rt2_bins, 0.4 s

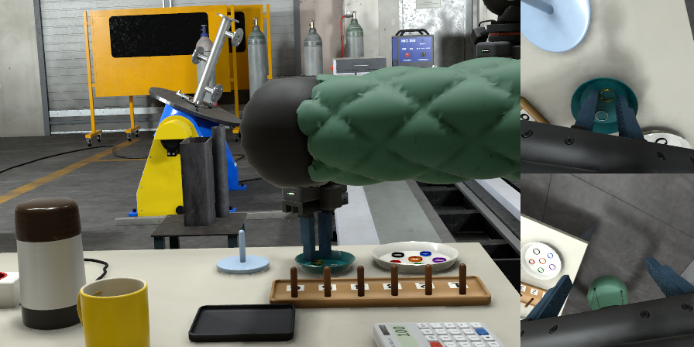R 880 -194 235, 0 0 -100, 0 -100 0, 110. L 949 188 26, -1 0 -100, 17 -98 0, 27. Camera -98 968 381, 83 -53 -17, -55 -84 -4

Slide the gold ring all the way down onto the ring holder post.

0 128 128 128 128 128 128 0 128 128 121 128 128 128 191
